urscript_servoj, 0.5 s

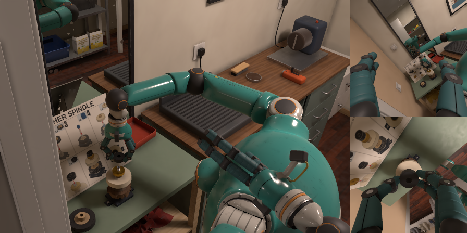R joints 94 30 -71 76 91 -92 -144, 500 -11 184, 0 1 -100, -88 -48 -1, 30, tips 0 -25 145, 12 23 146, -12 22 146. L joints 5 97 128 132 -48 92 -69, 51 248 616, 86 -51 -1, -41 -68 -61, 126, tips 0 75 145, 12 -74 147, -12 -74 147. Torso joints 486. Base. Camera -81 789 1085, 34 -73 -59, -88 -46 6
servoj([1.6479, 0.5292, -1.2332, 1.3303, 1.5809, -1.6018, -2.5095]) # right
rq_move(194) # right
set_thumb([0.000, -0.025, 0.145]) # right
set_index([0.012, 0.023, 0.146]) # right
set_middle([-0.012, 0.022, 0.146]) # right
servoj([0.0912, 1.6947, 2.2283, 2.2969, -0.8362, 1.6063, -1.2047]) # left
rq_move(0) # left
set_thumb([0.000, 0.075, 0.145]) # left
set_index([0.012, -0.074, 0.147]) # left
set_middle([-0.012, -0.074, 0.147]) # left
set_torso([0.486])
set_base([0.000, 0.000, 0.0000])

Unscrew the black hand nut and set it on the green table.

servoj([1.5697, 0.6088, -1.2709, 1.2751, 1.5460, -1.5344, -1.8246]) # right
rq_move(224) # right
set_thumb([0.000, -0.012, 0.142]) # right
set_index([0.012, 0.014, 0.144]) # right
set_middle([-0.012, 0.015, 0.144]) # right
set_base([0.000, 0.000, -0.0003])
